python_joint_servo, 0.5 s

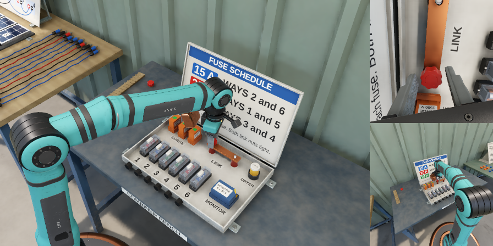R joints 38 2 102 0 76 -126, 546 -371 62, 1 0 -100, -100 3 -1, 42. Camera -330 -598 1032, 67 26 -70, 35 -94 -1
arm.servo_j([0.656, 0.032, 1.780, 0.009, 1.324, -2.196])
arm.gripper.move(0.042)

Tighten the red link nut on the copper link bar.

arm.servo_j([0.656, 0.032, 1.781, 0.008, 1.325, -2.051])
arm.gripper.move(0.007)
